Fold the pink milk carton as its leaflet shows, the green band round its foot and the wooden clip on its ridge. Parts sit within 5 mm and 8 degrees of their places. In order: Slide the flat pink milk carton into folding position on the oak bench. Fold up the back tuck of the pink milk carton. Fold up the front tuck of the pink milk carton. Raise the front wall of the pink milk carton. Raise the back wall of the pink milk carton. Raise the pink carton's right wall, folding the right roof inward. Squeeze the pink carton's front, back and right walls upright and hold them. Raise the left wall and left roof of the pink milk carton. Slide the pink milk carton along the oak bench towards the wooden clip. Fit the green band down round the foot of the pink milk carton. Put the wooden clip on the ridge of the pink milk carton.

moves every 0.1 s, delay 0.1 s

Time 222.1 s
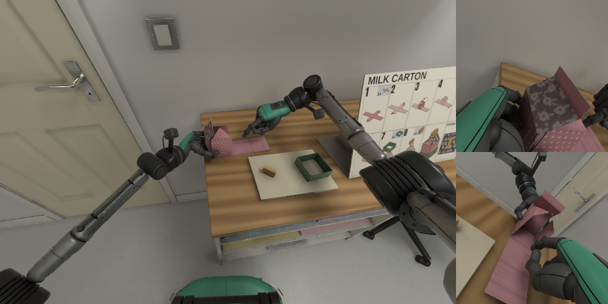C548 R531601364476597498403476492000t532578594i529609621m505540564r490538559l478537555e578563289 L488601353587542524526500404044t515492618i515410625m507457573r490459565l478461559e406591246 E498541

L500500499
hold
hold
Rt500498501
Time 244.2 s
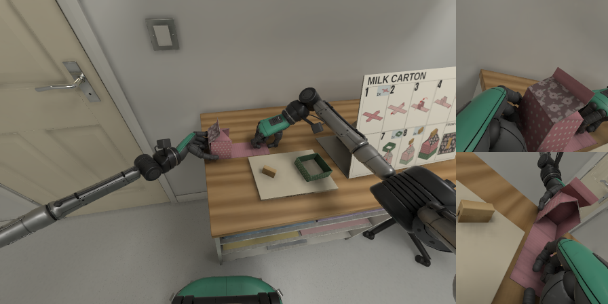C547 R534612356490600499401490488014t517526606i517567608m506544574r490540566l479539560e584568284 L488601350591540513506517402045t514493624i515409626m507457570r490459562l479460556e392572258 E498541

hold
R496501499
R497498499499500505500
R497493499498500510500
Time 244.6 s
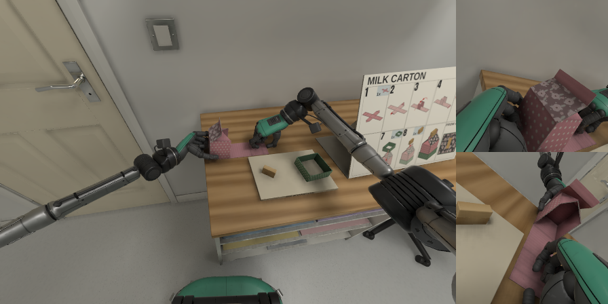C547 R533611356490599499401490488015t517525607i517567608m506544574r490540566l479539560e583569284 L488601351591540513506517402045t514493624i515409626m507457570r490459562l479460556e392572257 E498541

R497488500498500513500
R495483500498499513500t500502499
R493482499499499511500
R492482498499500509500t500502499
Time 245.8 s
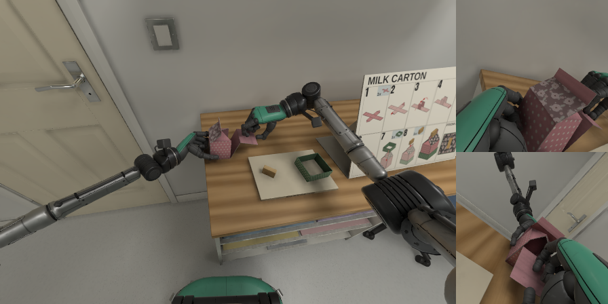C548 R519596354459591495410459489014t517527606i517567608m506544574r490540566l479539560e580571284 L488601350591540513506517402045t514493624i515409626m507457570r490459562l479460556e392572257 E498541

R488502498500500503500
R496500499
R506498500
R514497502500500499500t500499501
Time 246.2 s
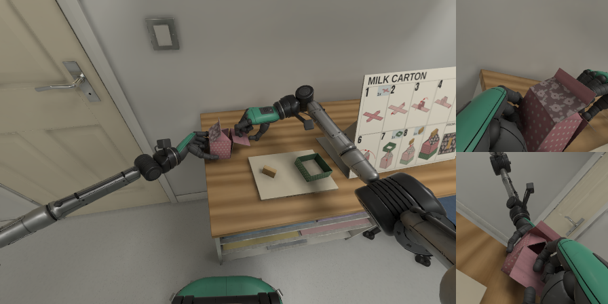C548 R515597354456590495411456489013t517528606i517567607m506544574r490540566l479539560e579572284 L489601350591540513506517402045t514493624i515409626m507457570r490459562l479460556e392572257 E498541

R519498503500500498500
R520499503500500498500i500500501
R520499502500500498500
R519497502500500498500
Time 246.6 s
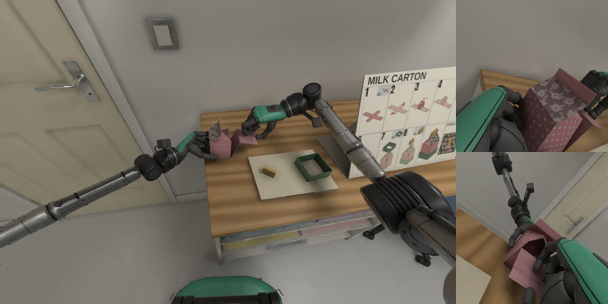C548 R523596355458591495410458489014t517527607i517567608m506544574r490540566l479539560e581571284 L488601350591540513506517402045t514493624i515409626m507457570r490459562l479460556e392572257 E498541

R522497504501500497500e510491501
R524498504501500497500
R517499503
hold
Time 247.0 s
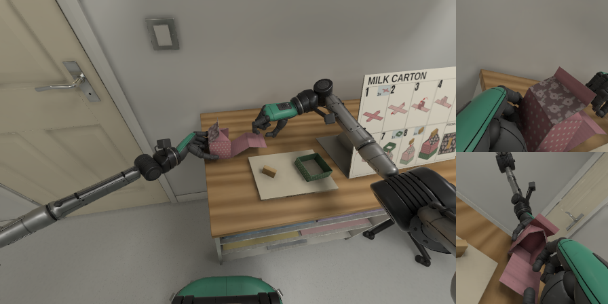C548 R532595356461592496409461489014t517527607i517567608m506544574r490540566l479539560e585568284 L488601350591540513506517402045t514493624i515409626m507457570r490459562l479460556e392572257 E498541

hold
hold
R498503498501502502500t500498500i499502500
R497506497503503504500t500494500i499505500
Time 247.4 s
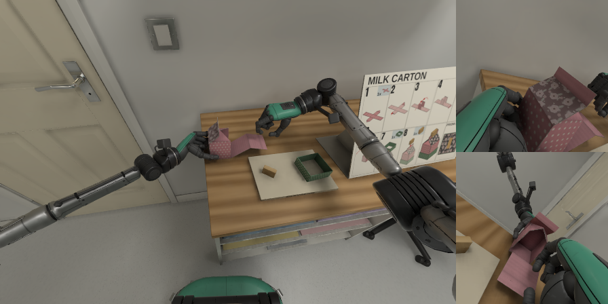C548 R533595356461592496409461489014t517527607i517567608m506544574r490540566l479539560e585568283 L489601350591540513506517402045t514493624i515409626m507457570r490459562l479460556e392572257 E498541

R497510496505504506500
R496512497506505507500
R496512498506504506500
R497508499504503504500
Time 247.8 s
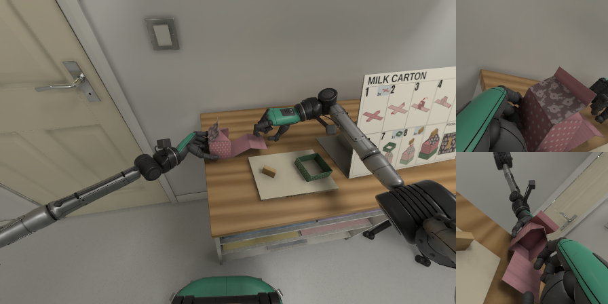C548 R531600355454588505412454491022t517521607i517572608m506544574r490540566l479539560e587574277 L488601350591540513506517402045t514493624i515409626m507457570r490459562l479460556e392572257 E498541

R499504499502502502500
hold
hold
hold
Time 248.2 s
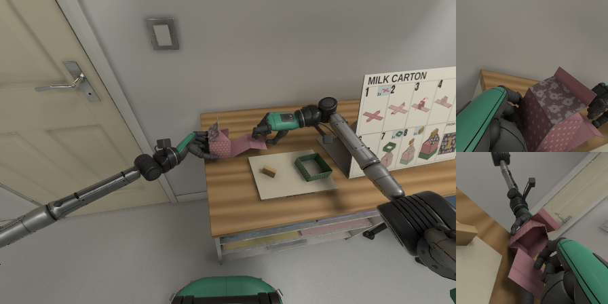C548 R530601355452587509413452492022t517521607i517572608m506544574r490540566l479539560e588576276 L488601350591540513506517402045t514493624i515409626m507457570r490459562l479460556e392572257 E498541

R500501499500500506500t499498500i500503500
R500503498500500511500
R499504497499500512500
R497503498499500510500t500499500
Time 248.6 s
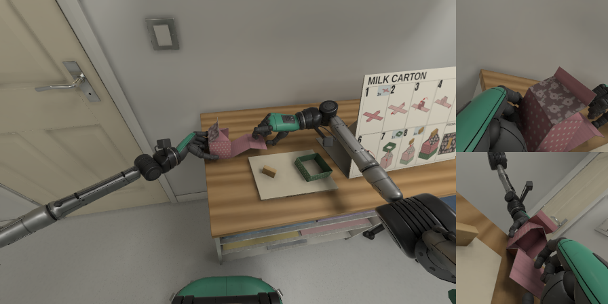C548 R530602355443582509418444492025t516519607i516575608m506544574r490540566l479539560e586578275 L488601350591540513506517402045t514493624i515409626m507457570r490459562l479460556e392572257 E498541

R495501499500500507500
R493500499500500504500
R493500499
R494499499
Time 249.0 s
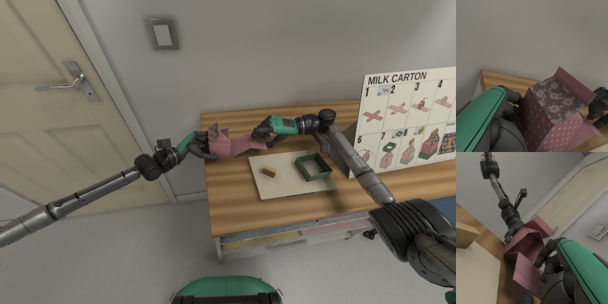C548 R528602354436577508423437492026t516519607i516575608m506544574r490540566l479539560e584580274 L489601350591540513506517402045t514493624i515409626m507457570r490459562l479460556e392572257 E498541

R496497499
R498495500
R500493500
R501490500t500503500i500497500
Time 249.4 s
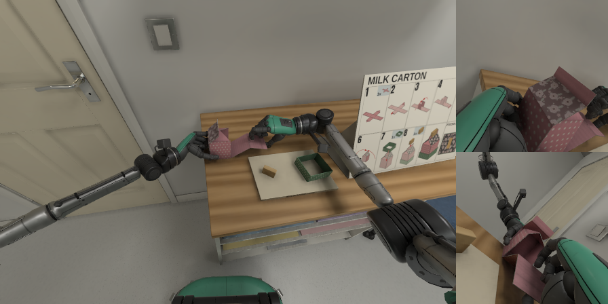C548 R526601354436577508423437492026t516519607i516575608m506544574r490540566l479539560e584580274 L489601350591540513506517402045t514493624i515409626m507457570r490459562l479460556e392572257 E498541

R500489500t500505500i500495500
R499488500i501494500 Lt501499500
R498489499i501495500
R497489499
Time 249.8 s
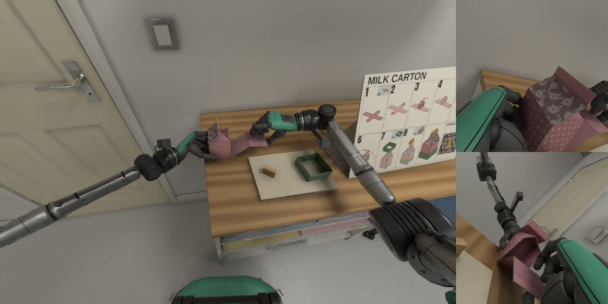C548 R526596354436577508423437492019t516523607i517570608m506544574r490540566l479539560e585579274 L488601350591540513506517402045t515493624i515409626m507457570r490459562l479460556e392572257 E498541

R497491499500500499500t501502500 Lt500499500
R497491500500500498500
Rt500501499i500497499m500500499r500500499l500500499
R500497500t500501500i500500499m499500500r500500499l501500500
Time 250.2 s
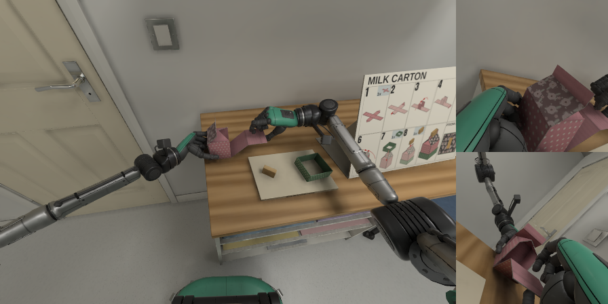C548 R525593354438578508422438492016t517525607i517567608m506544574r490540566l479539560e585578275 L488601350591540513506517402045t515493624i515409626m507457570r490459562l479460556e392572257 E498541

Rt500501500i500501500r499500500l501500500
Rm500500501r500500501l500500501
hold
hold
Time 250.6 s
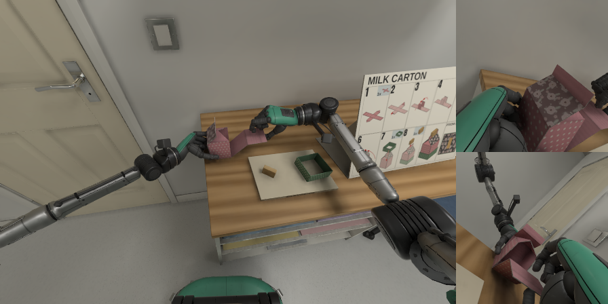C548 R525592354438578508422438492015t517526606i517568608m506544574r490540566l479539560e585578275 L488601350591540513506517402045t515493624i515409626m507457570r490459562l479460556e392572257 E498541

R500499500499501504500t500505500i500495500 Lt499499500
R502499501499501507500l500500499
R502500500499501508500i500495500
R502500500499500507500i501495500 Lt500499500
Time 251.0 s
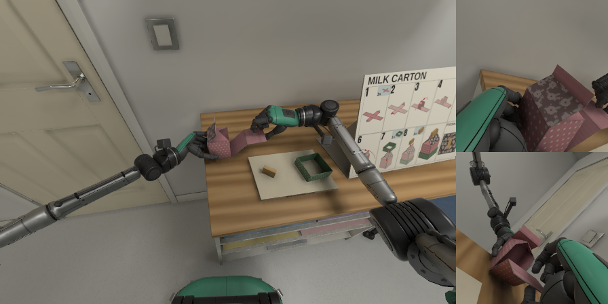C548 R525592354432573508427432494008t517531607i518563608m506544574r490540567l478539559e584580274 L488601350591540513506517402045t514493624i515409626m507457570r490459562l479460556e392572257 E498541

Ri501495500
R500499499500500502500t501502500i501495500
R500500499t500503500i500495500e504499499
R501501499t500504500i500495500e504498499
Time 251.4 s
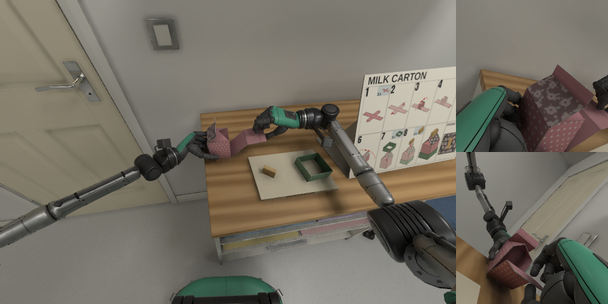C548 R525592354429570508430429494003t517533607i519557608m506544574r490540567l478539559e584580274 L489601350591540513506517402045t515493624i515409626m507457570r490459562l479460556e392572257 E498541

R502501500t500504500i500495500
R502501500t500503500i501495500
Rt500500499i500498499
R501500500500500499500t501503497i501496496m500500498r500500498l501500499
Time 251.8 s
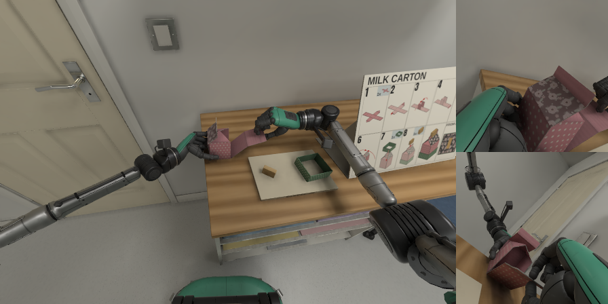C548 R526593354429570508430429494000t517536607i519553609m506543574r490540567l478539559e585580274 L488601350591540513506517402045t514493624i515409626m507457570r490459562l479460556e392572257 E498541

R501501500500500496500t501506496i501494495m500500497r500500497l501500497
R502502500501500493500t501508496i501493496m500500497r500500497
R503503499501500489500t501508496i501493497m500500497r500500497l501500497
R504504499502500485500m500500497r500500497
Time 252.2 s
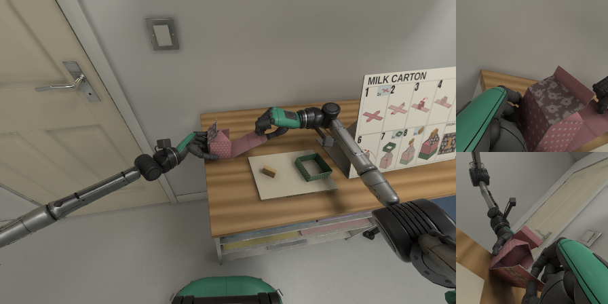C548 R527594354436576508423436494000t518537605i519550607m506544571r490540563l479539556e586578274 L489601350591540513506517402045t515493624i515409626m507457570r490459562l479460556e392572258 E498541

R504505500502500484500t501509496i502493496m500500497r500500497l500500498
R504505500501500484500m500500497r500500497l500500498
R504506500501500484500m500500497r500500497l500500498
R504506500502500484500i502492496m500500497r500501497l500501498
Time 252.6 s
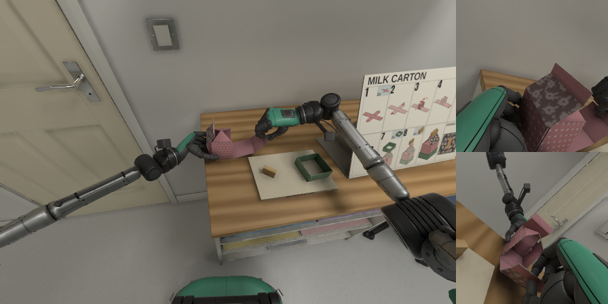C548 R529597354455589510411456493000t518538606i519550607m507544567r490540559l479539553e590575275 L489601350591540513506517402045t515493624i515409626m507457570r490459562l479460556e392572258 E498541

R503506500502500487500
R503504500501501491500m500500497l500501499
R502502500500500495500t501509495m500501498r499501499l500501499
R501500500500500498500
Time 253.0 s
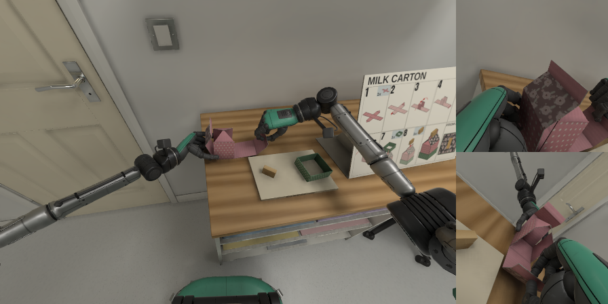C548 R531599354468594511405469492000t518537606i519550607m507544564r490541557l478541552e591573276 L489601350591540513506517402045t515493624i515409626m507457570r490459562l479460556e392572258 E498541

R500500500
Rm500500499r500501499l500501499
hold
R499500500499500501500
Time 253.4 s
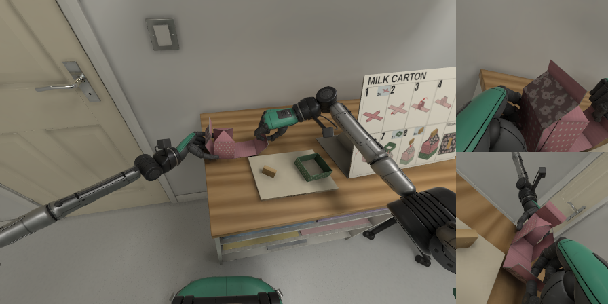C548 R531599354468594511405469492000t518537606i519550607m507545563r490542556l478542551e591573276 L489601350591540513506517402045t515493624i515409626m507457570r490459562l479460556e392572258 E498541

R497501500498500503500
R494503500496499506500
R491503499494498507500
R490502499494498507500
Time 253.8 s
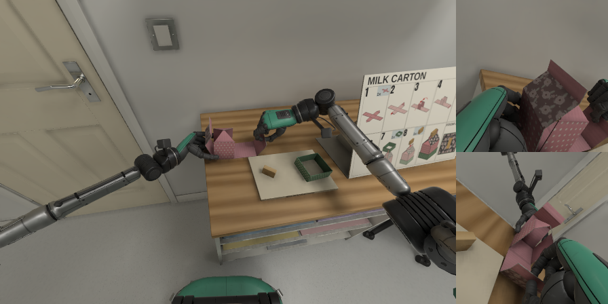C548 R529600354462592506408462493000t518537606i519550608m507545562r490542556l478542551e588574277 L488601350591540513506517402045t515493624i515409626m507457570r490459562l479460556e392572258 E498541

R490500499496499506500
R493500499498499504500 Lt499499500
R496500499
hold
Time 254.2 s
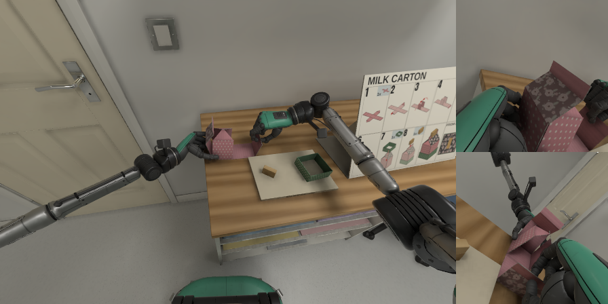C548 R525600354456590502410456493000t518537606i519550608m507545562r490542556l478542551e586574278 L488601350591540513506517402045t514493624i515409626m507457570r490459562l479460556e392572258 E498541

Lt500499500
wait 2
R500501499
R500503499
R500503500
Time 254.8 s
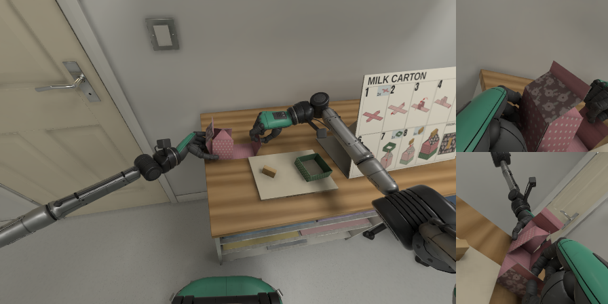C548 R525600354456590502410456493000t518537606i519550608m507545562r490542556l478542551e586575278 L488601350591540513506517402045t514493624i515409626m507457570r490459562l479460556e392572258 E498541

R499503500
hold
hold
R500501500 L501500500
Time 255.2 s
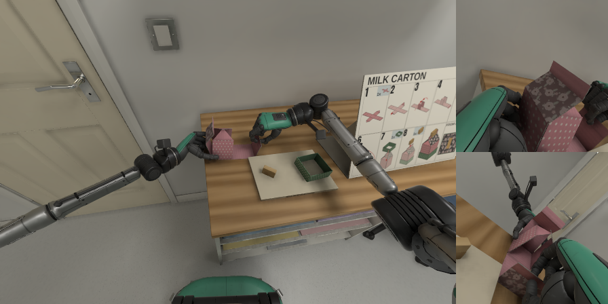C547 R525601354456590502410456493000t518537606i519550608m507545562r490542556l478542551e585575278 L488601350591540513506517402045t514493624i515409626m507457570r490459562l479460556e392572258 E498541

R500502500 L503500499500503500500
L501500500500505500500
R499503500 L497500502500505500500
L496501501500505500500t501499500
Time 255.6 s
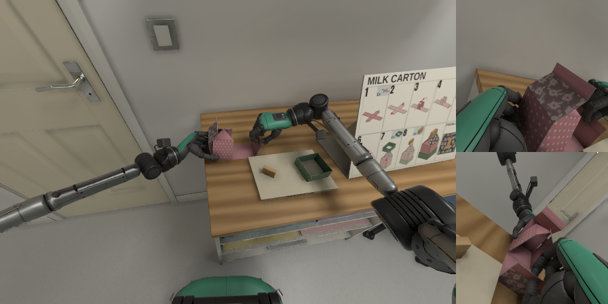C547 R525601354456590502410456493000t518538606i519550608m507545562r490542556l478542551e585575278 L489601350592540508501517402045t514493624i515409626m507457570r490459562l479460556e390563264 E498541

hold
L500501500
R499502499 L503501500t500499500
L503500500
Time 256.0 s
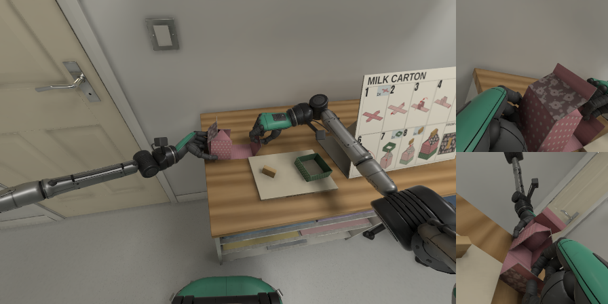C547 R525602354456590502410456493000t518537606i519550608m507545562r490542556l478542551e585575278 L489601350592540505498517402045t515493624i515409626m507457570r490459562l479460556e390558267 E498541

R500503499 L502500500t499499500
Lt500499500
hold
hold
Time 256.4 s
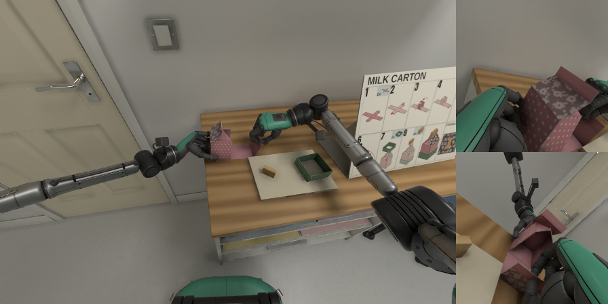C547 R526602354456590502410456493000t518538606i519550608m507545562r490542556l478542551e585575278 L489601350592540505498517402045t515493624i515409626m507457570r490459562l479460556e390558267 E498541

hold
R499503500
L501500499
hold
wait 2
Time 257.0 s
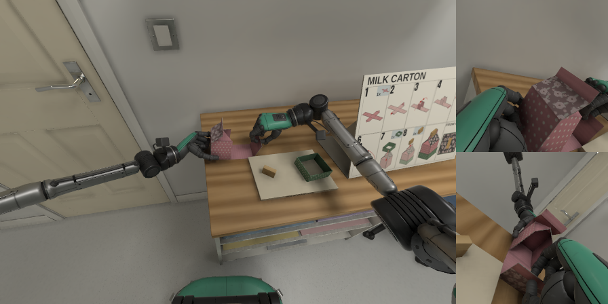C547 R526602354456590502410456493000t518537606i519550608m507545562r490542556l478542551e585575278 L489601350592540505498517402045t515493624i515409626m507457570r490459562l479460556e390559267 E498541

R498499499500500499500 L500500500
R496498498500500498500
R492497498500500494500
R489496498501500490500
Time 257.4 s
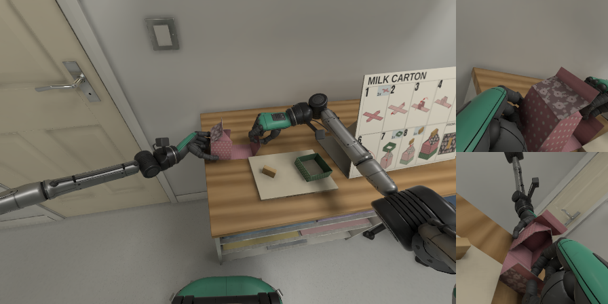C548 R524601353460591502409460493000t518538606i519550608m507545562r490542556l478542551e585574278 L489601350592540505498517402045t515493624i515409626m507457570r490459562l479460556e390559267 E498541

R486496498502500487500
R487497498502500485500
R488498499501500484500
R489500499501500484500
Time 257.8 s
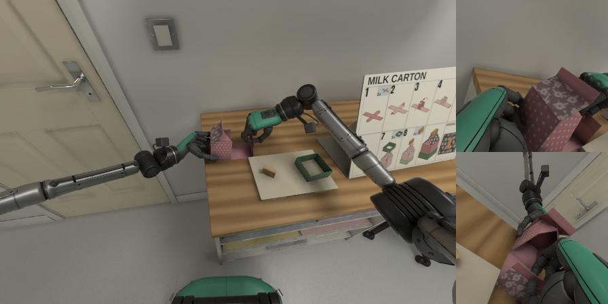C548 R520600353480598503402480493000t518538606i519550608m507545562r490542556l478542551e584571282 L489601350592540505498517402045t515493624i515409626m507457570r490459562l479460556e390559267 E498541

R490500499501500487500
R493500499501500490500
R496500499501500495500
R499499499
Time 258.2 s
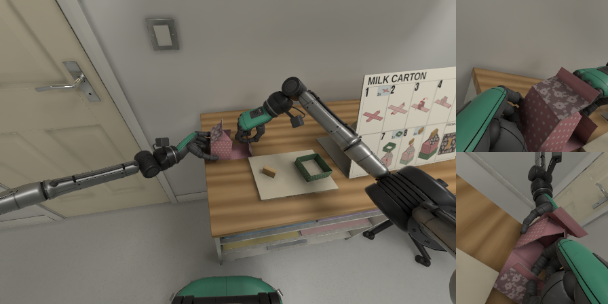C548 R517601353494600505400495493000t518538606i519550608m507545562r490542556l478542551e582569285 L489601350592540505498517402045t515493624i515409626m507457570r490459562l479460556e390559267 E498541

R503495500500500504500t502509496i502492493r500501500
R506489500499500508500
R508484500499500511500
R509482500499500511500
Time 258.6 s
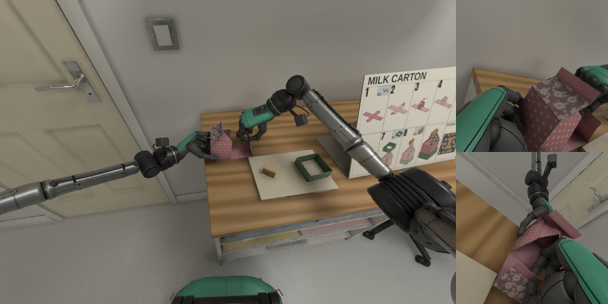C548 R519597353485599504401486493000t518538606i519551608m507545562r490543556l478542551e584569283 L489601350592540505498517402045t515493624i515409626m507457570r490459562l479460556e390559267 E498541

R507484500499499508500
R504488500500499505500t501506497i501493495
R501493501500500502500t500502499i500498499
Rt499499500i498500500
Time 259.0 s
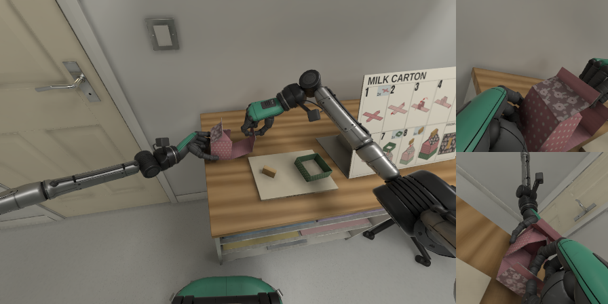C548 R520592353477597504403477493000t518537606i522550608m507545562r490543556l478542551e585569283 L489601350592540505498517402045t515493624i515409626m507457570r490459562l479460556e390559267 E498541

Rt499499500i497501500
Rt500498500i499502500
Rt500497500i500503500
Rt500494500i499507500m500500502r500499501l500499501
